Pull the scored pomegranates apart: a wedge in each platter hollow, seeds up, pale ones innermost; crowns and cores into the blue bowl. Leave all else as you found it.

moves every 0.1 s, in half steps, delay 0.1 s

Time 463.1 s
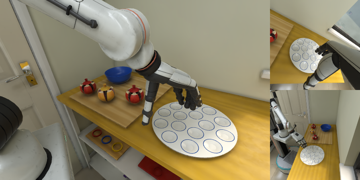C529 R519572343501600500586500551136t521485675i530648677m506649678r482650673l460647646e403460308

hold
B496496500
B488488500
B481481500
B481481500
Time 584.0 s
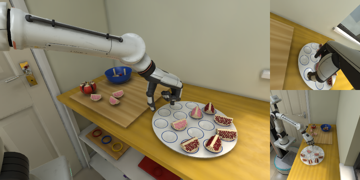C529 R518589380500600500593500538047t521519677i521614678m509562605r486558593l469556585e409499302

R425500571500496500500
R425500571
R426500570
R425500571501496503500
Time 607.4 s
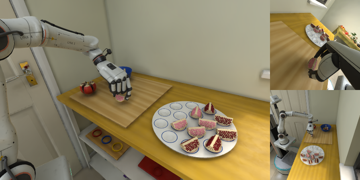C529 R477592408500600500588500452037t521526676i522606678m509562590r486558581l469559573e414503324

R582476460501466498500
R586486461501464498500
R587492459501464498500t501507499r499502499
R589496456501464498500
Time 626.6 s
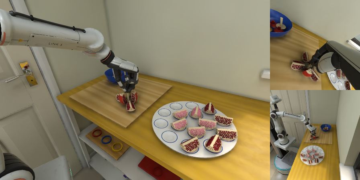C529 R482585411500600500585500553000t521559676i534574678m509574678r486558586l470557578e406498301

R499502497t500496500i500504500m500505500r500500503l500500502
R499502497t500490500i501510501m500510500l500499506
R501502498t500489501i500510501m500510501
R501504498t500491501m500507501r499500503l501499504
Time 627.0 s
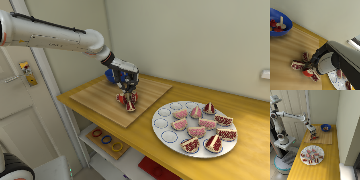C529 R481586411500600500585500553011t521551676i534583678m509583677r486558589l469556582e406498301

R501506498
R499506497t500499500r500500503
R499504497r500500503l500500501
R499506497
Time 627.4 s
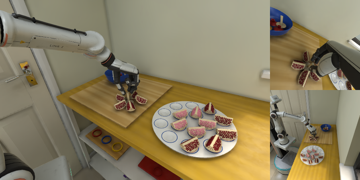C529 R481588411500600500585500553017t521547677i534585679m509586678r486557592l470555584e407499301

R499512497
R501514498t500506500i500493500m500495500
R501510498
R501504498t500506500i500493500m500494500
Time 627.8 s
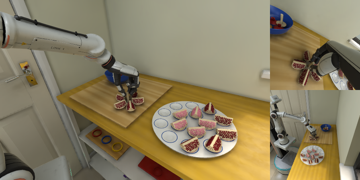C529 R482590411500600500585500553011t521550677i534582679m509583678r486557593l469556585e407499302

Rt500501499i500498499m500494499
R499500497m500494500
Rm500495500
Rt501505499i499496499m500501499l501500499
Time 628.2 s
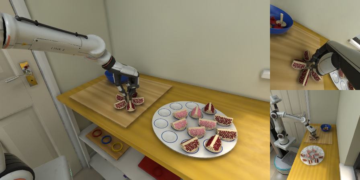C529 R482591410500600500585500553005t521551676i534580678m509575678r486557593l469556585e407499302

R499494497t501508498i499494498m500500498r500500497l501500497
R499482497t501507499i499495499m500501499r500500496l501501496
R500462500t501504499r500500496
R500442504t501504499r500500496l501501496
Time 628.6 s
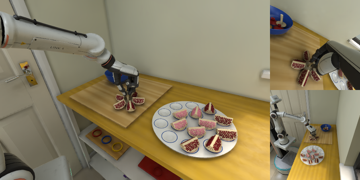C529 R481587410500600500585500553003t521553677i535579679m509576677r486557590l470556581e406499301

R495428513t501505499i498494498r500500496
R489420526500498500500r500501496l500501497
R482424545501494498500t501506498m500499500r500501497l500501497
R476438563501492498500t502507498r500501497l500501497
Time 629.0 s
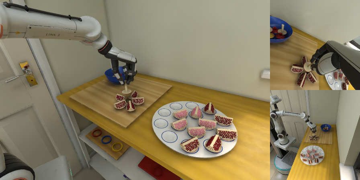C529 R480573415501600501584499554003t520553677i534579679m509576677r486558585l470557577e406498301

R470456578501492498500i499494498r500501497l500501497
R467472587502492497500r499501497l500501497
R465484593504490498500m500499499r499501497
R463494597504490498500r499502498
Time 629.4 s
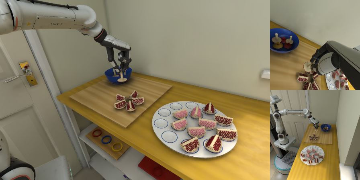C529 R473564433503600501581497559003t521553676i534579679m509576677r486559581l469559574e410499310

R463498597504492498500
R461500596505492499500
R463498597505490499500
R463498597507490497500
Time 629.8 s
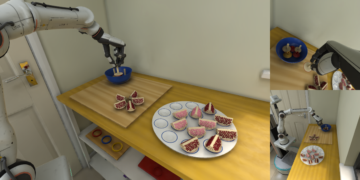C529 R465564454504600503577495564003t521553676i534579679m509576676r485560580l469559573e413503325

R466504589505492496500
R470512578504492498500
R478526559505494499500
R487540537505496499500
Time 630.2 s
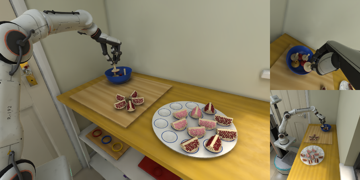C529 R458566473506600504573493568003t521553676i534579679m509576676r485560580l469559573e414510341

R491554518
R497562505
R499562497
R500548496
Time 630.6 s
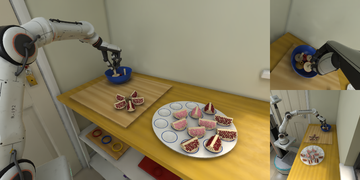C529 R457579477507600505572492569003t521553676i534579679m509576676r485560580l469559573e414512345

R500532496
R500518496t502505499
R501508498t501503499i499497499
R501504498t500501500i500501500m500501500
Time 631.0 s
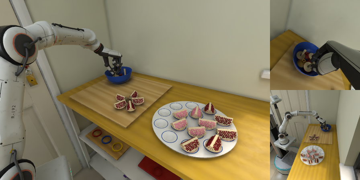C529 R457585477507600506572491569003t521553677i534579679m509576676r485560580l469559573e414512345

R499502497t500499500
Rt500498500i500501500m500502500
Rt500498500i500502500m500503500
Rt500497500i500503500m500503500
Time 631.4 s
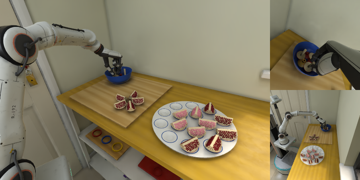C529 R457586477507600506572491569007t520551677i534581679m509578676r485560580l469559573e414512346

Rt500492500i500509500m500509501r500499502l500499502
Rt501493500i499509499m500510501r500497509l501496505
R499494497t501495500i499506499m500508501l501497507
R499486497r500499504l501499504
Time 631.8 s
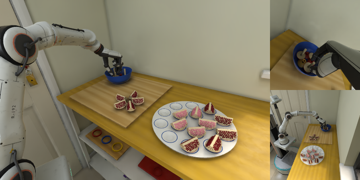C529 R457586477507600506572491569024t521544677i534590678m509589677r486557588l469556578e414512346

R499476497r500500503l501500502
R499470497m500501500r500500503l501500502
R499472497l501499503
R501474498r500500503
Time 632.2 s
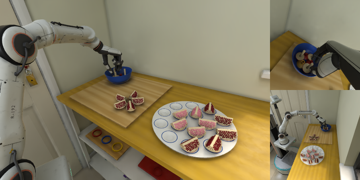C529 R457581477507600506572491569026t521543677i533590678m509590678r486557591l470555582e414512345

R501482498r500500503l500500503
R499492497
hold
hold
hold
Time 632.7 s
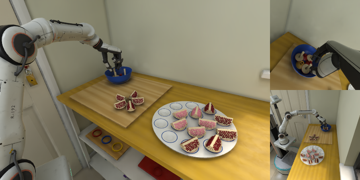C529 R457579477507600506572491569026t521543677i533591678m509590678r486557594l469555585e414512345

Rt500498500i500503501m500499500
Rt500486503i499517504m499491494
Rt500467503i495533503m498474467
Rt500454500i490547498m499475446
Rt501463497i491536495m501488445
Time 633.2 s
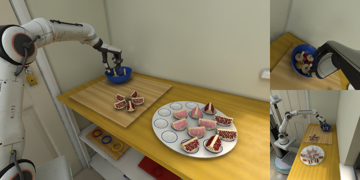C529 R457579477507600506572491569064t521510680i528627681m507564642r486557594l469555585e414512345

Rt500474495i493522495m501496468
hold
Rm500500493
hold
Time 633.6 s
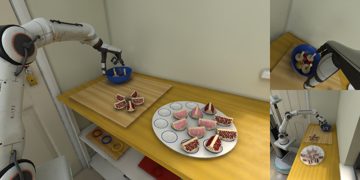C529 R457579477507600506572491569098t521485675i521649676m508560610r486557594l469555585e414512345

hold
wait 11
R501496487t500507502i500492502
R505496473499502502500t500513502i500486502
R510496452t500516501i500483501
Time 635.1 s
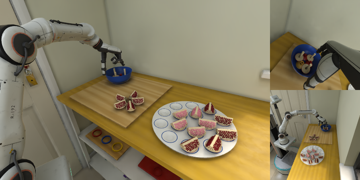C529 R457579476507600506572491569093t521488676i521643677m508562605r486557594l469555585e413511343

R511498434499504502500t500511500i500488500
R514496415499506502500t500509500i500489500
R517496401498508503500t500511500i500488500
R520498396496508502500t500511500i500488500
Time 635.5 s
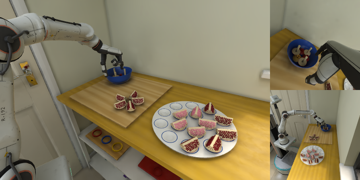C529 R460579460505600506575492566068t521505677i521625678m508562605r486557594l469555585e412504328

R519498397496508502500t500510500i500495500
R520498396495508504500t500498500
R520498396495508504500t500501500i500495500m501499498r500500498l501500499
R519504397493508503500i500498500m500499500r501500500l501500500
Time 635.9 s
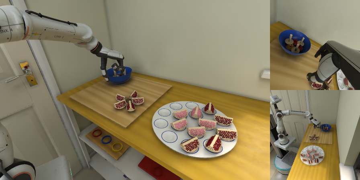C529 R464579441503600505578495562054t521514677i521617678m508562605r486557594l469555585e410500315

R518508399495506501500t500504500i500498500m500500501
R517518401495506501500t500504500r500500501
R517528405495508504500t500504500
R516534419495508504500i500497500m500500499r499500499
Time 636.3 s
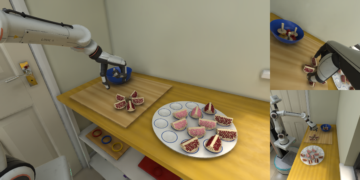C529 R468582417502600502581497558050t521517677i521614678m509562606r486557594l470555584e404498296

R513534435496506502500i499500500m501500500r499500500
R510526457i500501500m501500500
R505514473497502501500m500500501
R504506486m499500500r501500500
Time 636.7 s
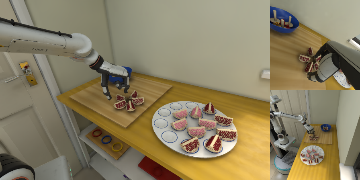C529 R470588405500600501583499555048t521518677i521614678m509562605r485557594l470555585e401499291

hold
hold
R498498499
R498500499
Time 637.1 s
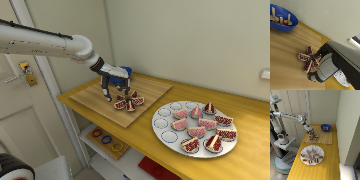C529 R470589404500600500584500555048t521518677i521614678m508562606r486557594l470555585e401499291

R501510498500502500500
R501522498500504500500
R499538497
R499546497500502500500
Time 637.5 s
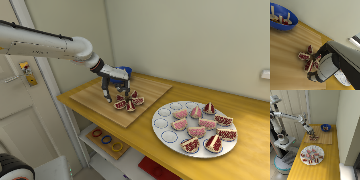C529 R470592404500600500585500553048t521518677i521614678m508562606r486557594l470555585e402499293

R501538498
R500524500t500503500i500497500
R499512497501502498500t500509500i500492500
R499506497t500501500i500498500
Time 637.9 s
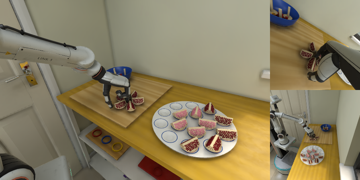C529 R470600404500600500585500553046t521520677i521612678m508562606r486557594l470555585e403499295

Rt500505499i500496499m500500498r500500498l500500499
Rt500508499i500492499m501499495r500500496l501500496
Rm501500495r500500496
Rm500500495r500500496l501501496
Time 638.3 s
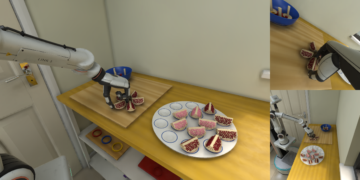C529 R470601403500600500585500552038t521525676i521608678m509562603r486557592l470555583e403499295

R501496498t501508499i501492499m500500495r499500496l501501496
R501486498m500500496r499500496
R503474499m500500496r500501496l500501497
R513456498m500500496r500501496l500501497
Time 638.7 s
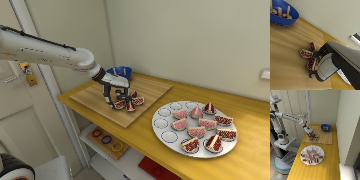C529 R470599403500600500585500552036t522527676i521606678m509562596r486557586l470556577e403499294

R527444498500504500500t500507499m500500496r500501496l500501497
R550444495499508502500m500501496r500501496l500501497
R572454492499510502500
R592472490500512500500m500502498r499502498l500501499
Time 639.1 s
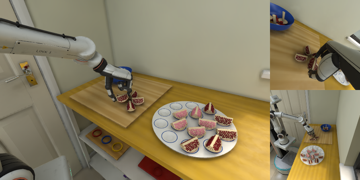C529 R478588403500600500587500549036t522527676i521606678m509563591r486558581l469558573e403499296

R604484490501514498500
R608494490501516498500
R610498491499516497500r500502499l500501499
R611500490499514497500
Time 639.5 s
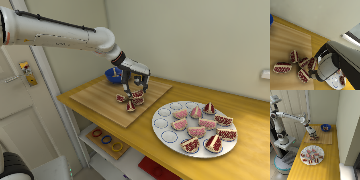C529 R498585401499600500591501541037t521527676i521606678m509564589r486560580l469559573e408499303

R611500490499514497500
R611498490500516496500
R609500489502516497500
R607502489502516497500
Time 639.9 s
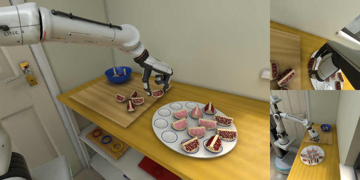C529 R522585399499600499595501530037t521527676i521606678m509564589r486561579l469560572e420501314

R608506490500516496500
R606514491499514497500
R599526490499514497500
R588542492500514496500
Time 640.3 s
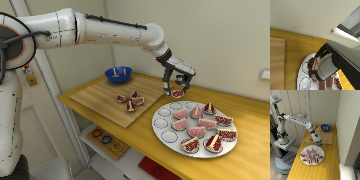C529 R548588397498600500598502518037t521527676i521606678m509564589r486561579l469560572e439509324

R571550494500512496500
R548548494500508496500
R529542499
R512528500502502497500
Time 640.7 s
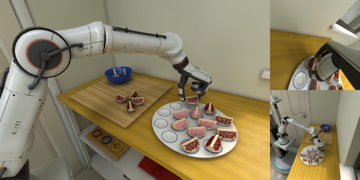C529 R562598396499600499599501511037t521527676i521606678m509564589r486561579l469560572e448515329

R503514499t500505500i501494500
R498506499t500502500i500498500
R498504499t500499500i500501500
R498502499i500502500
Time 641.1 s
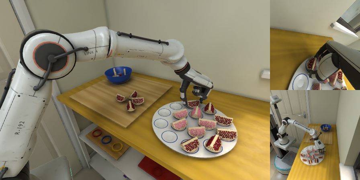C529 R563601396500600500599500510038t521526677i522606678m509564589r486561579l469560572e448516329

Rt500498500i500502500
Rt500498500i500502500
Rt500494500i500505500m500499502r500499502l500499502
Rm500499508
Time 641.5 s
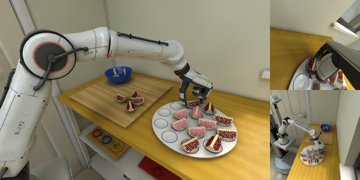C529 R563602396500600500599500510041t521524677i521609678m509564589r486561579l469560572e448516329

Rm500497511r500497508l501497507
Rm500498510r500498505l502496506
R499492497i500501500m500500507r500496506l501498507
R499482497m500501504r500497505l501500505
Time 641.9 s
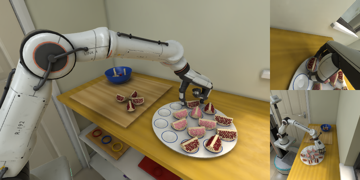C529 R563602396500600500599500511047t521519677i521613678m509561601r486558586l469555579e448516329

R494468499m500501503l500501504
R482454503500502500500r500500503l501500503
R464448506r500501502
R442452512500504500500
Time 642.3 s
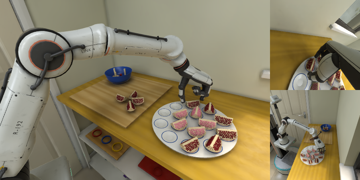C529 R561594396500600500600500510048t521519677i521614678m509562605r486555592l470556584e444513328

R421468516500506500500r500501502
R405484518497506501500
R395494519499506502500
R393498520499506502500
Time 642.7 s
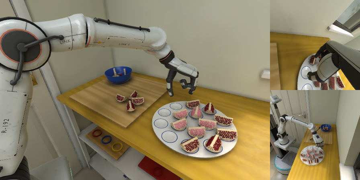C529 R543589400501600500600499506048t521519677i521614678m509562605r486556594l470556585e432507324

R393498520499506502500
R392500521499506502500
R394500521499506502500
R393500520498508503500
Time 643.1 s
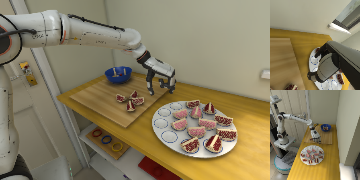C529 R520589405502600501600498501048t521519677i521614678m509562605r486557594l470556585e421503320

R398500518498506503500
R411500517500504504500
R430500512501504503500
R451500508
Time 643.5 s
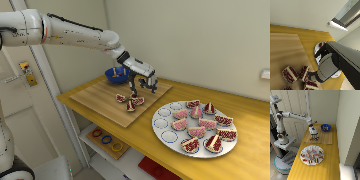C529 R500589409501600500600499496048t521519677i521614678m509562605r486556594l470556585e415501317

R473502502498502503500
R488500500
hold
hold
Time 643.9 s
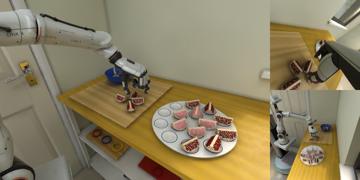C529 R494589410500600500600500495048t521519677i521614678m509562605r486557594l470556585e415501317

hold
R501510498
R501522498
R501538498
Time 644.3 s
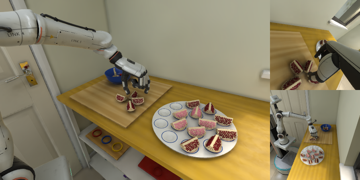C529 R495591410500600500600500495048t521519677i521614678m509562605r486557594l470556585e415501318

R502546497
R502540497
R501522498t500503500i500497500
R499510497t500509500i500492500
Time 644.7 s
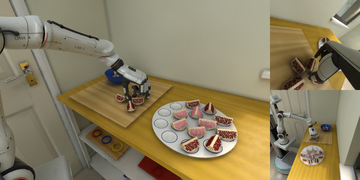C529 R495599410500600499600500495048t521519677i521614678m509562605r486557594l470556585e416502320

R499506497t500501500i500499500
R499502497t500505500i500496500m500500498r500501498l500500498
Rt501508499i501493499m500499495r500500496l501500496
Rr500500496
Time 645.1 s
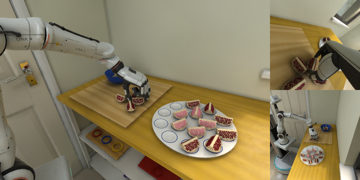C529 R495601410500600500600500495041t521523677i521610678m509562605r486557593l470556584e416502321

Rt500508499i500492499m500500495r500500496l501501496
R498496499m500500495r500500496l501501496
R499486497m500500496r500500496
R500474496m500500496r499501496l500501497
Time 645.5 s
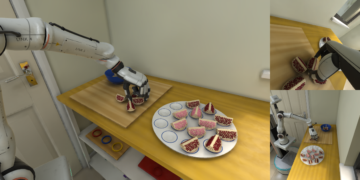C529 R495600410500600500600500495036t521527676i521606678m509562597r487557587l471557578e416502320

R505460487m500500496r499501496l500500497
R512454472m500500496r499501496l500501497
R523454451m500501496r500501497l500501497
R531466432
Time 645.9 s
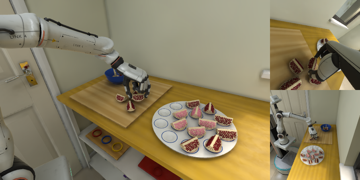C529 R497592406500600500600500495036t521527676i521606678m509562592r486557582l470558574e414500315

R540480414m500502498r500502498l500501498
R543492405500502500500
R546498399
R545498401r499502499
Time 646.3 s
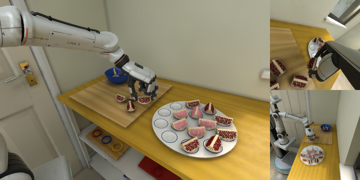C529 R505589388499600500600501494037t521527676i521606678m509564589r486559580l469559572e410499304

R545498401
R544500403
R544506403498502499500
R544514407
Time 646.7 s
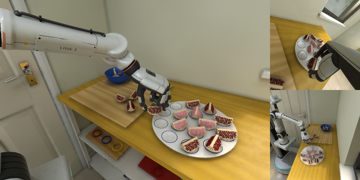C529 R515589366499600500600501494037t521527676i521606678m509564589r485561579l469559572e405498299

R538528420
R530540434499502497500
R521542454
R509538473
